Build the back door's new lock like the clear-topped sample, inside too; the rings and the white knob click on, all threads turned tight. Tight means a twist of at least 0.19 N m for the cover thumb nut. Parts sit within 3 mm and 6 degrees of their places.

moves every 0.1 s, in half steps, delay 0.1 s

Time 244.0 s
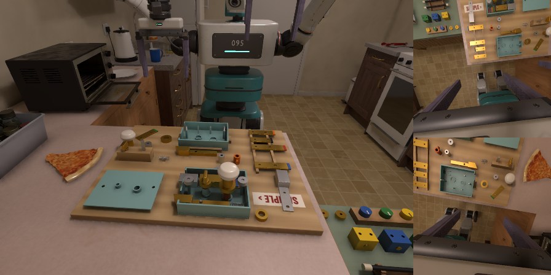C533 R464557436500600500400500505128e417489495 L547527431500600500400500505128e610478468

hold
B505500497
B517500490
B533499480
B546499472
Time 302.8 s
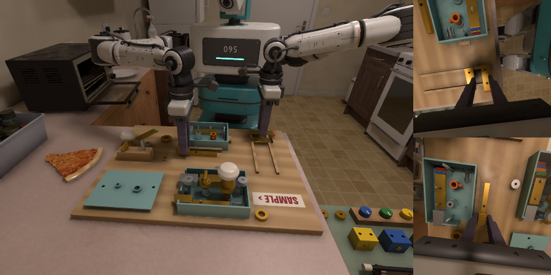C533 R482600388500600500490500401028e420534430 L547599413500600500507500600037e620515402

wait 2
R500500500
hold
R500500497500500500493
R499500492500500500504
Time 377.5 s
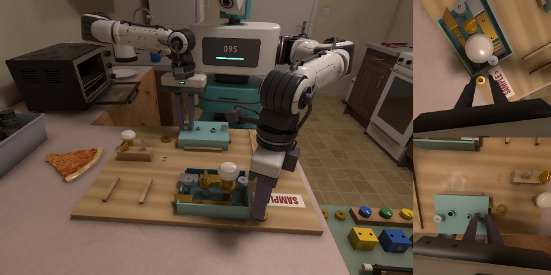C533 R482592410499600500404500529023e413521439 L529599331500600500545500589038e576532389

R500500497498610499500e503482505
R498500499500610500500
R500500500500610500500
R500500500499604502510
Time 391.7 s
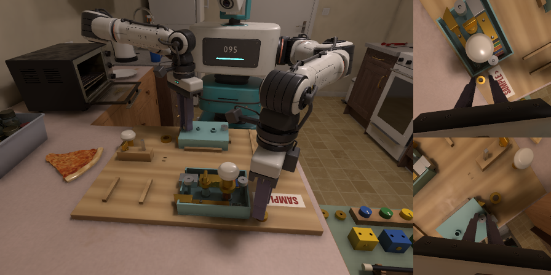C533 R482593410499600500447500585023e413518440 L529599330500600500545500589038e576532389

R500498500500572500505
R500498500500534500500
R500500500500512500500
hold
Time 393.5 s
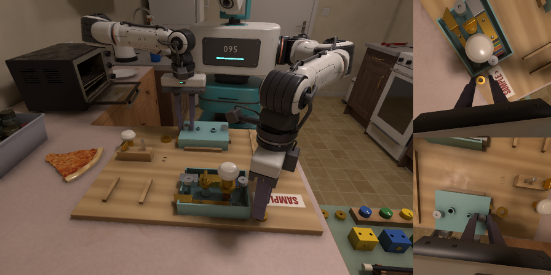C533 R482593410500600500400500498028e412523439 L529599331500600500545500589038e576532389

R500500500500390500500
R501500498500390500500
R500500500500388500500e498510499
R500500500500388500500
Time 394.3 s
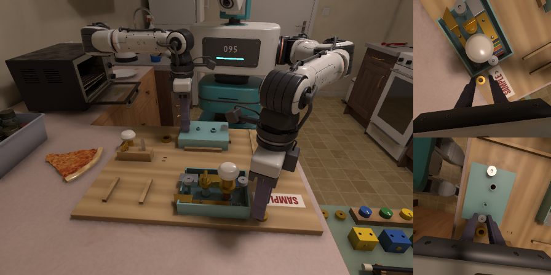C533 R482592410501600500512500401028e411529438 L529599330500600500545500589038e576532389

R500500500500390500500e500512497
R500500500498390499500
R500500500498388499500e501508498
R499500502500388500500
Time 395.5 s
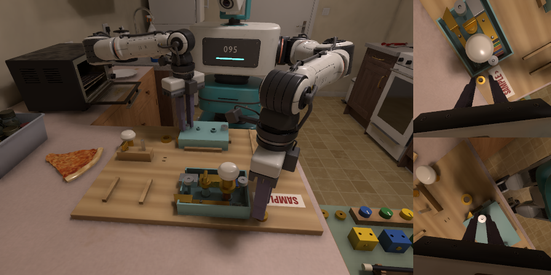C533 R482593410500600501572499569022e412536436 L529599331500600500545500589038e576532389

R500500500500500500494
hold
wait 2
R500500500500548500500e497490503
R500500500500594500500
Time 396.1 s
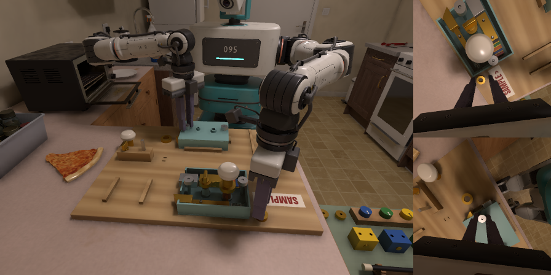C533 R482593410500600501573499568022e412536436 L529599331500600500545500589038e576532389

R500500500500610500500
R500500500500610500500
R500500500500610500500e500488503
R500500500499612502500
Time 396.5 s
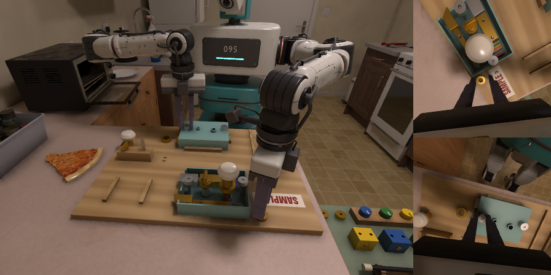C533 R482593410501600501600499493022e412534437 L529599331500600500545500589038e576532389

R500500500499612502500
R500500500500610500500e499484504
R500500500500610500500
R500500500500612500500
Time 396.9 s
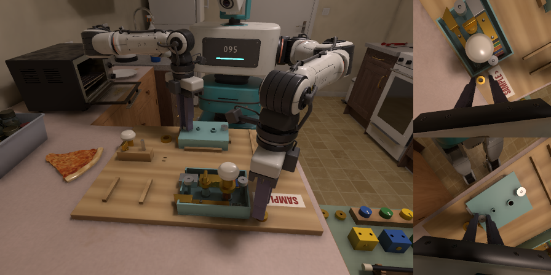C533 R482593410501600500569500428022e412531437 L529599331500600500545500589038e576532389

R500500500500612500500
R500500500500610500500e500484503
R498500499500610500500
R498500499500612500500
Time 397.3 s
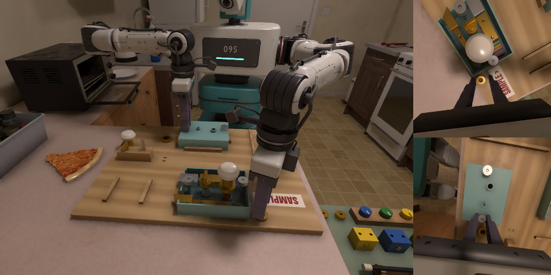C533 R482593410500600500483500401021e412528438 L529598331500600500545500589038e576532389

R498500499500612500500e499484504
R500500500500612500500
R500500500500612500500
R499500502500610500500
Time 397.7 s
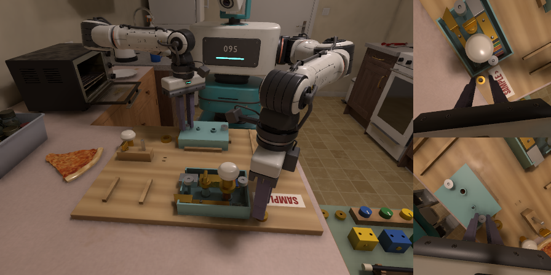C533 R482593410500600500415500447021e412525438 L529599331500600500545500589038e576532389

R499500502500610500500e502484504
R499500502500612500500
R499500502500612500500
R499498502500610500500e503478505
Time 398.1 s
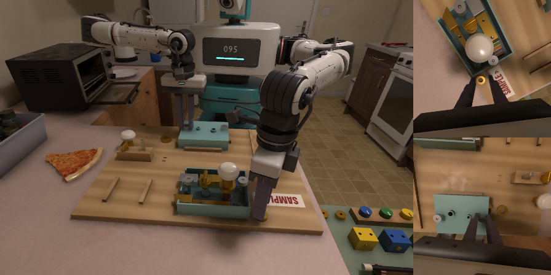C533 R482593410500600500404500528021e412522439 L529599331500600500545500589038e576532389

R499498502500610500500
R499498502500612500500
R500498500500612500500
R500498500500604500510e505480504
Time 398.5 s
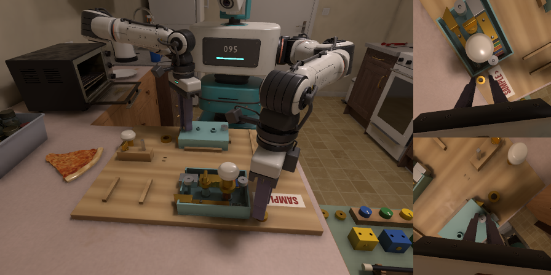C533 R482593410500600500456500590021e413519440 L529599330500600500545500589038e576532389

R500498500500572500506
R500498500500536500500
hold
hold
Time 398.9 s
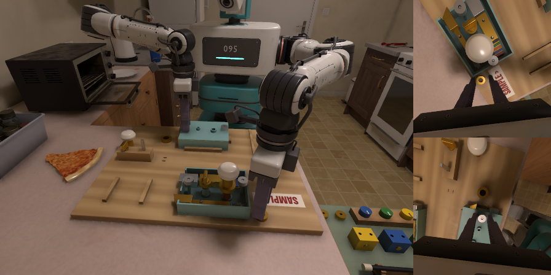C533 R482592410500600500500500600031e414516440 L529599331500600500545500589038e576532389

hold
hold
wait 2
R500500500500454500500
R500500500500408500500
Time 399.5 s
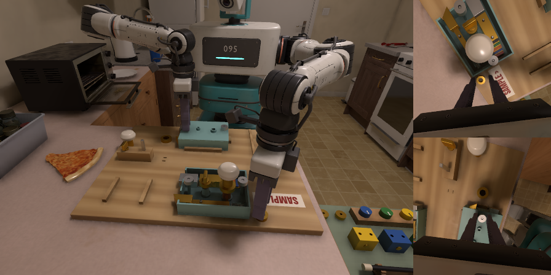C533 R482592410500600500495500600027e414516440 L529599331500600500545500589038e576532389

R500500500500390500500e497514497
R500500500499390502500
R500500500499390502500
R500500500500388500500
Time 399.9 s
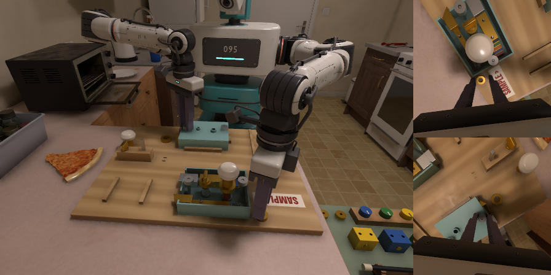C533 R482592410499600499424500565027e413519440 L529599331500600500545500589038e576532389

R500502500502388501500e498514496
R500500500500390500500
R500500500500390500500
R500500500500388500500e496512499
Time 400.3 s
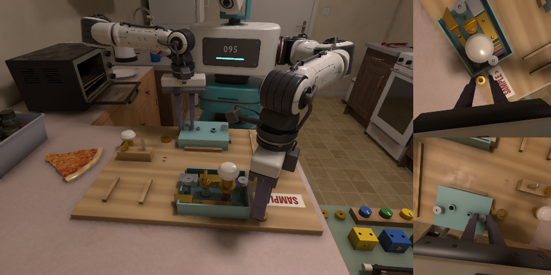C533 R482593410500600499400500498027e412523439 L529599331500600500545500589038e576532389

R500502500500388500500
R500500500500390500500
R500500500499390502500
R500500500499388502500e498508499
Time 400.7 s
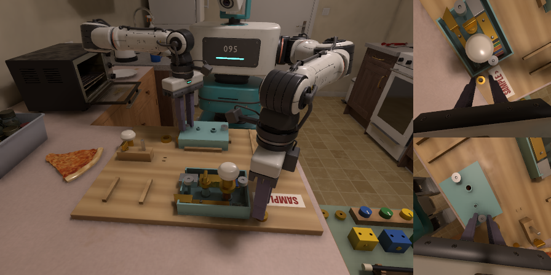C533 R482593410501600500443500418027e411526439 L529599331500600500545500589038e576532389

R502500501500388500500
R500500500500390500500
R498500499500390500500
R500500500500388500500e503506497
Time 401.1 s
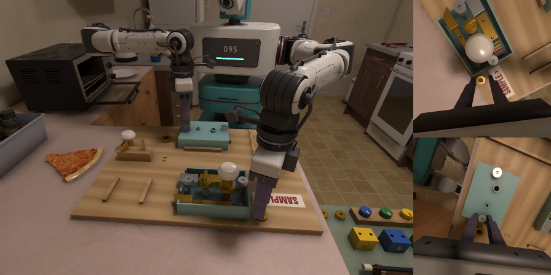C533 R482593410501600500523500403027e411529438 L529599331500600500545500589038e576532389

R500500500500388500500
R500500500499390502500
R500500500500390500500
R500500500500388500500e498510499
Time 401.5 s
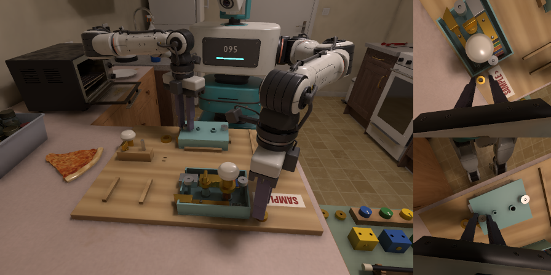C533 R482593410500600500587500451027e412532437 L529599331500600500545500589038e576532389

R500500500500388500500
R500500500500390500500
R500500500500390500500e503506497
R500500500500396500472
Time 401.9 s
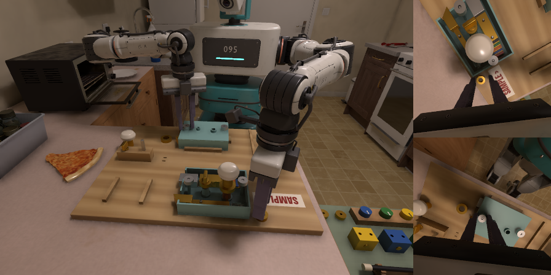C533 R482593410500600501595500532027e412534436 L529599331500600500545500589038e576532389

R500500500500428500500
R500502500500464500500
R500500500
hold
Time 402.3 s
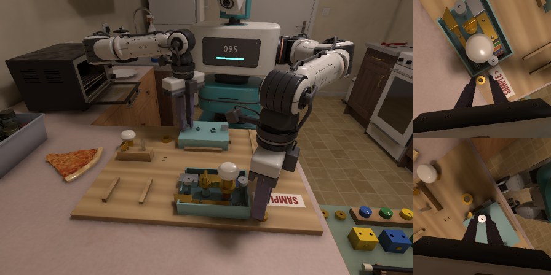C533 R482593410500600501571500571021e412535436 L529599331500600500545500589038e576532389

hold
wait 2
R500500500500544500500
R500500500500588500500
R500500500500604500500e496488505
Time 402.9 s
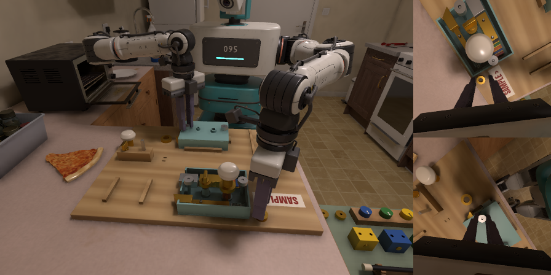C533 R482593410500600501579500561021e412535436 L529599331500600500545500589038e576532389

R500500500500604500500
R500500500500604500500
R500500500500604500500e496488505
R500500500500606500500
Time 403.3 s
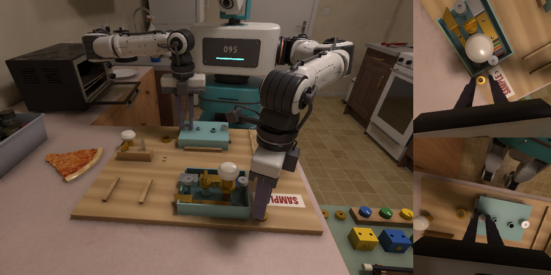C533 R482593410500600501600500497021e412533437 L529599331500600500545500589038e576532389

R500500500500606500500
R500500500500606500500
R500500500500604500500e499484504
R500500500500604500500
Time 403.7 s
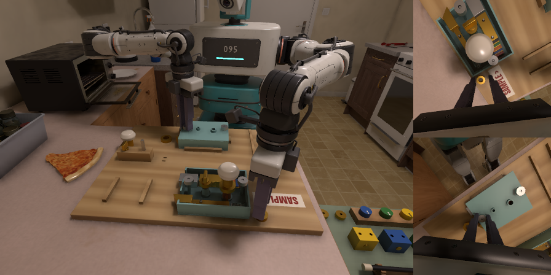C533 R482593410501600500560500420021e412531437 L529599331500600500545500589038e576532389

R498500499500606500500
R498500499500606500500
R498500499500604500500e499484504
R500500500500604500500
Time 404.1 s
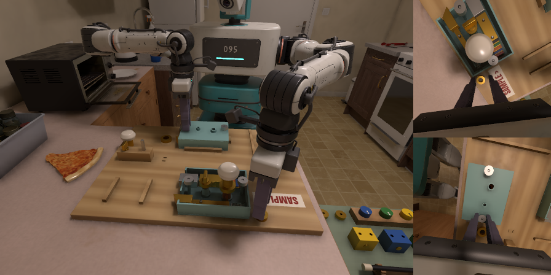C533 R482593410501600500486500401021e411529438 L529599331500600500545500589038e576532389

R500500500500606500500
R500500500500606500500
R499498502500604500500e502482504
R499498502500604500500
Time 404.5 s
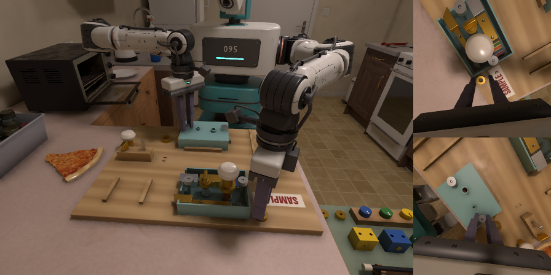C533 R482593410500600499420500440021e412526438 L529599331500600500545500589038e576532389

R499498502500606500500
R499498502500606500500
R499498502500606500500e506480502
R500498500500608500500
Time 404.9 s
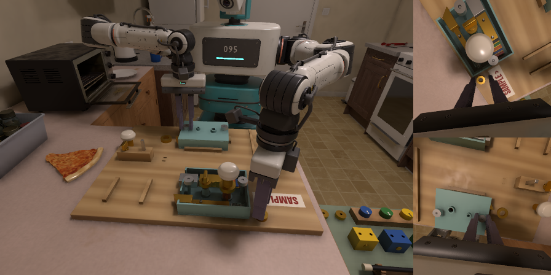C533 R482593410500600499401500514021e412523439 L529599330500600500545500589038e576532389

R500498500500602500500
R498498499500566500500
hold
R500500500500506500500
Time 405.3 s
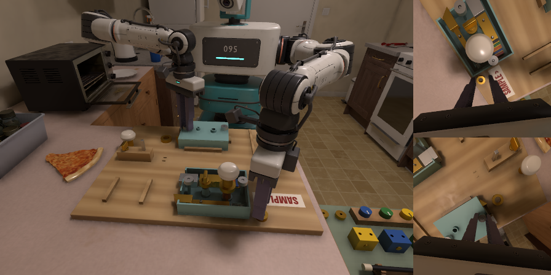C533 R482593410499600500430500571023e413520439 L529599331500600500545500589038e576532389

hold
hold
R500500500500502500510
R500500500500502500505
hold
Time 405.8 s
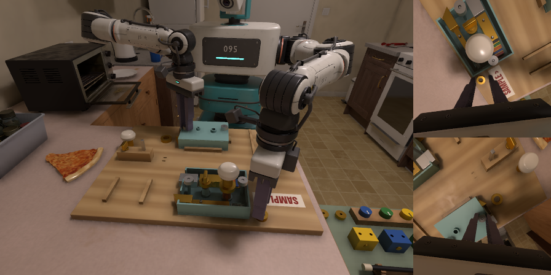C533 R482593410499600500432500573023e413520439 L529599331500600500545500589038e576532389

R500500500500500500500
hold
hold
R500498500
R500486500
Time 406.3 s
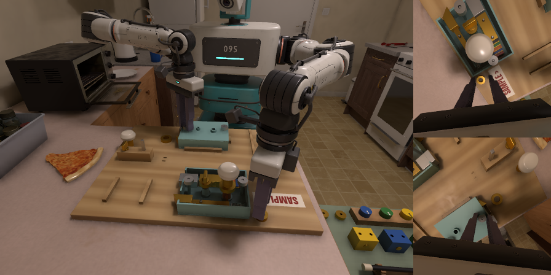C533 R482593410499600500432500573028e413520439 L529599331500600500545500589038e576532389

R497472500500494500500
R487468500500466500500
R478472498500436500500e486498517
R470482496502416501500e483504517
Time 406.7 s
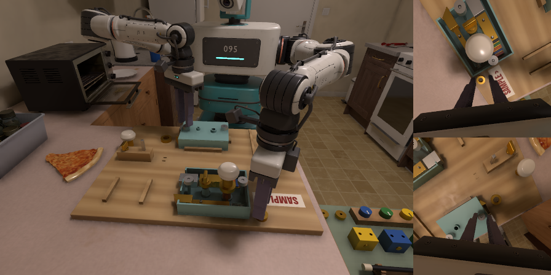C533 R481588410499600499424500565028e412519441 L529599331500600500545500589038e576532389

R468490495502406501521
R467500496502402501500
R467506496500400500500
R467510496500400500500
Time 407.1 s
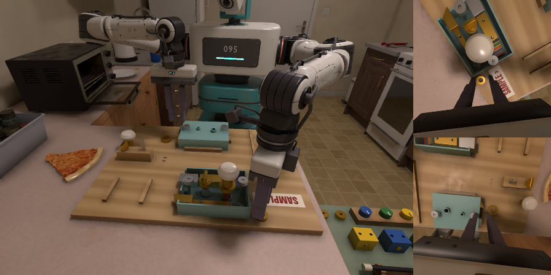C533 R474585409500600500400500504028e408522444 L529599331500600500545500589038e576532389

R467518496502402501500e480522518
R467534496502404501500e480526518
R470548496500412500500e480532518
R481552498500442500500e485528511
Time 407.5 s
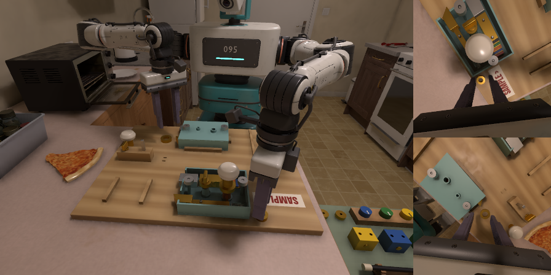C533 R467588408500600500418500443049e403528448 L529599331500600500545500589038e576532389

R493544499500474500500
R498526499
R500508500
hold
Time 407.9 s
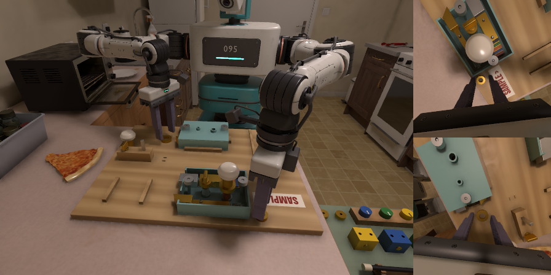C533 R464599408500600501444501417049e401532450 L529599330500600500545500589038e576532389

hold
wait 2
R500506500
R498512499
R500514500
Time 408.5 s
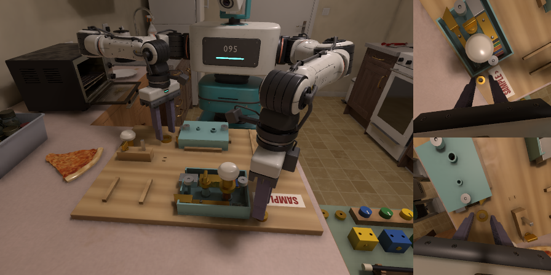C533 R464599408500600500444500417049e401533450 L529599331500600500545500589038e576532389

R500514500
R500512500
R500510500499500502500
hold
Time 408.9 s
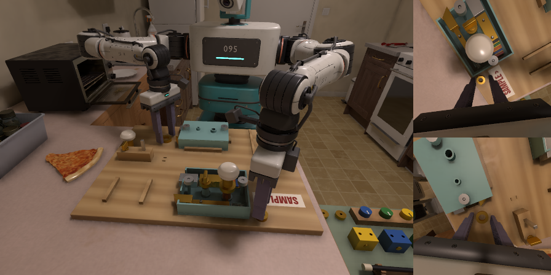C533 R464602408500600500444500417049e401534449 L529599331500600500545500589038e576532389

hold
hold
R500500500500500500460
R500500500500500500460
R500500500500500500460
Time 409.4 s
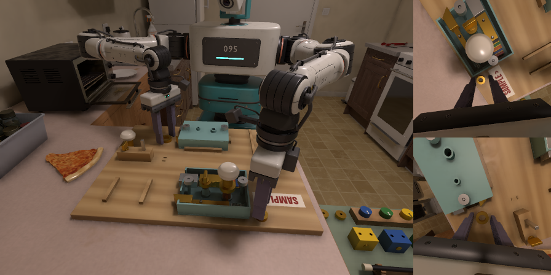C533 R464603408500600500444500417049e401534449 L529599331500600500545500589038e576532389

R500500500500500500464
hold
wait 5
R500480500
R506460499
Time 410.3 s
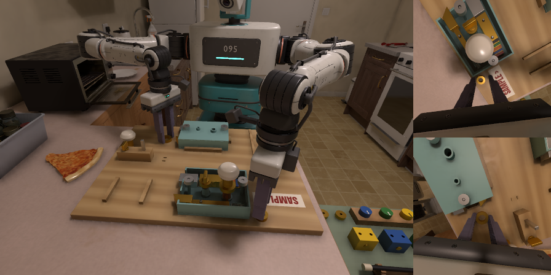C533 R464603408500600500444500417034e401534449 L529599331500600500545500589038e576532389

R521436499500498500500
R543424499
R569432497500496500500e547456453
R591454497500494500500e562460440
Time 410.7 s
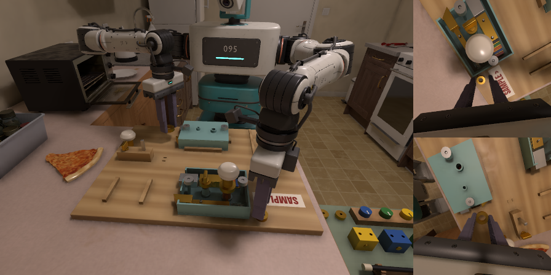C533 R469590408500600500445500417034e404529446 L529599331500600500545500589038e576532389

R603478497500492500500e572472435
R606498497501492498500e579484435
R599512496500492497500e574494444
R586520496500494497500e565502455
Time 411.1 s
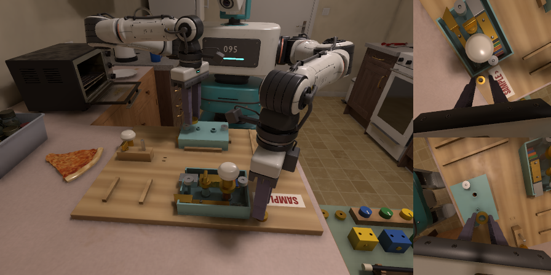C533 R490584407499600500449500414034e420522432 L529599331500600500545500589038e576532389

R561524498
R534520500498498499500
R514512499
hold
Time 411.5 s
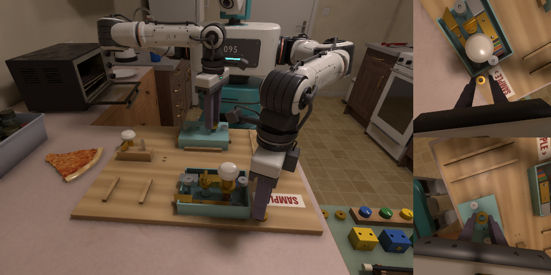C533 R504589407500600500452500412034e431523425 L529599330500600500545500589038e576532389

hold
hold
R500504500
R500508500
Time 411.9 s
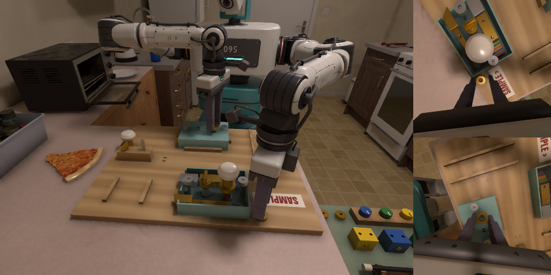C533 R504590406500600500452500412034e431523425 L529599331500600500545500589038e576532389

R500508500
hold
R498502499
R498504499
R500508500
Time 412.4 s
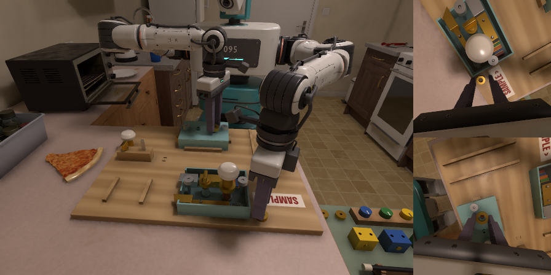C533 R505591406500600500452500412034e431524424 L529599331500600500545500589038e576532389

R500508500
R500506500
hold
hold
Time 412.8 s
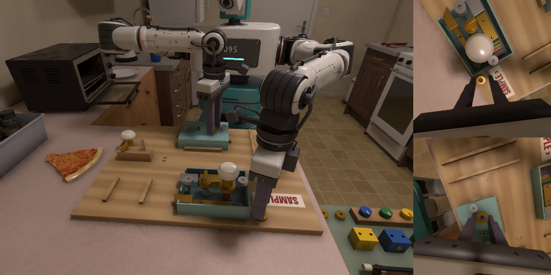C533 R505592406500600499452500412034e431525424 L529599331500600500545500589038e576532389

hold
R500504500
R500508500502500501510
hold
R500502500
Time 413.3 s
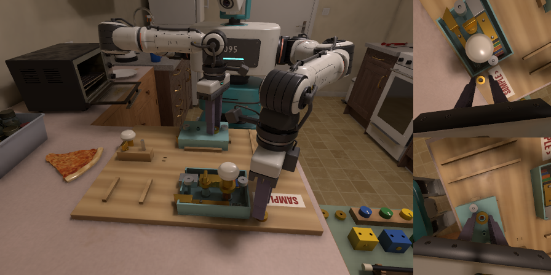C533 R505593406500600500452500412034e431525424 L529599331500600500545500589038e576532389

R500494500
R500484500
R500484500
R500492500
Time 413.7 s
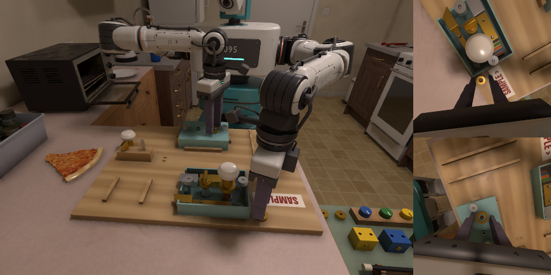C533 R504591406500600500452500412044e432524424 L529599331500600500545500589038e576532389

R500496500
hold
hold
R500500500500500500477
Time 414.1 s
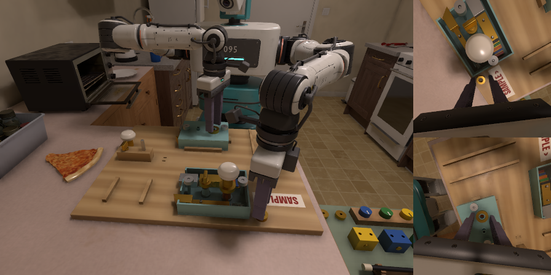C533 R504590406500600500452500412044e432524424 L529599331500600500545500589038e576532389

hold
hold
hold
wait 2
R500502500
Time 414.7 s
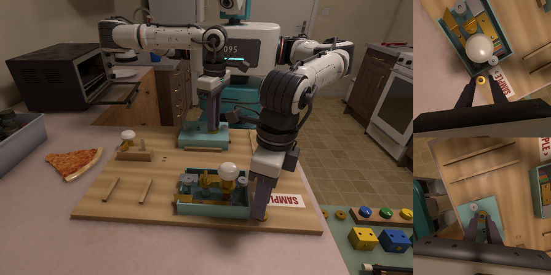C533 R504590406500600500452500412021e432524424 L529599331500600500545500589038e576532389

R500508500
R500514500
R500518500
R500524500
